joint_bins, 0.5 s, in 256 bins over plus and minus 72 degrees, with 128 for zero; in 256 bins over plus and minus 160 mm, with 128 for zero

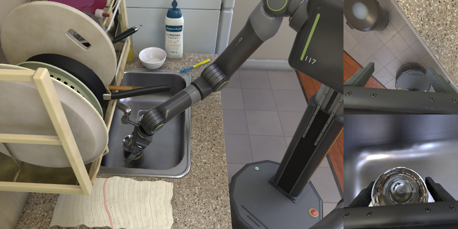R joints 22 20 59 -2 -60 47, 598 -449 46, 36 -35 -87, -71 -71 0, 102. L joints 47 11 66 13 -112 8, 641 234 246, 0 0 -100, 0 -100 0, 110. Torso joints 839. Camera 954 201 1021, -46 -51 -73, -74 67 0

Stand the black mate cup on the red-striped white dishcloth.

128 128 128 128 128 128 133 128 128 128 128 128 128 255 128
